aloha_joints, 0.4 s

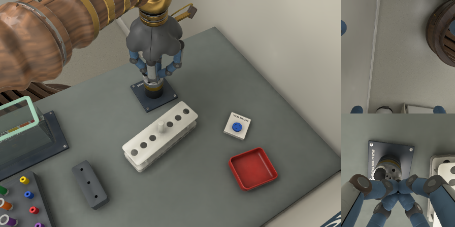R joints 41 105 -99 111 100 -76 161, 635 -140 122, 1 0 -100, -6 -100 0, 5, tips 0 -12 176, 12 0 176, 0 12 176, -12 0 176. L joints -103 -66 103 136 82 -115 144, 467 357 110, 0 0 -100, 0 -100 0, 195, tips 0 110 179, 110 0 179, 0 -110 179, -110 0 179. Torso joints 263. Base. Camera 688 -595 688, -1 50 -86, 100 6 2
[-1.790, -1.159, 1.802, 2.375, 1.429, -2.014, 2.513, 1.00, 0.000, 0.110, 0.179, 0.110, 0.000, 0.179, 0.000, -0.110, 0.179, -0.110, 0.000, 0.179, 0.718, 1.829, -1.737, 1.931, 1.750, -1.326, 2.803, 0.03, 0.000, -0.012, 0.176, 0.012, 0.000, 0.176, 0.000, 0.012, 0.176, -0.012, 0.000, 0.176, 0.263, 0.000, 0.000, 0.000]

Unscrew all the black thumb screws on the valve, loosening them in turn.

[-1.790, -1.158, 1.800, 2.373, 1.427, -2.013, 2.511, 1.00, 0.000, 0.110, 0.179, 0.110, 0.000, 0.179, 0.000, -0.110, 0.179, -0.110, 0.000, 0.179, 0.724, 1.782, -1.707, 1.928, 1.719, -1.367, 2.115, 0.00, 0.000, -0.010, 0.175, 0.007, 0.000, 0.174, 0.000, 0.007, 0.174, -0.008, 0.000, 0.174, 0.264, 0.000, 0.000, 0.000]
